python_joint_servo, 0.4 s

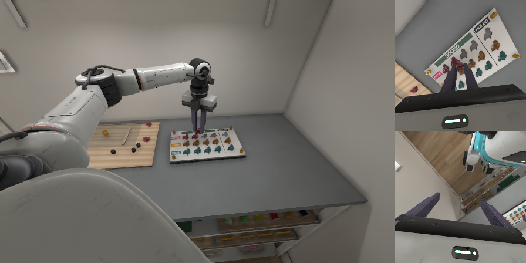R joints -8 136 52 107 -34 102 -130, 292 -232 382, 0 0 -100, 0 100 0, 128. L joints 89 58 -88 79 -90 92 38, 516 407 76, -1 0 -100, 31 -95 0, 23. Torso joints 326. Base. Head 43 39. Camera 133 58 486, 57 53 -63, 68 -73 0
right.servo_j([-0.145, 2.376, 0.899, 1.871, -0.588, 1.787, -2.274])
right.gripper.move(0.128)
left.servo_j([1.560, 1.015, -1.540, 1.372, -1.576, 1.598, 0.672])
left.gripper.move(0.023)
torso.move(0.326)
base.move(0.000, 0.000, 0.000)
head.move(0.750, 0.681)

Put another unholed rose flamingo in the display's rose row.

right.servo_j([-0.145, 2.376, 0.899, 1.871, -0.587, 1.788, -2.274])
left.servo_j([1.534, 0.794, -1.542, 1.110, -1.597, 1.562, 0.463])
left.gripper.move(0.000)
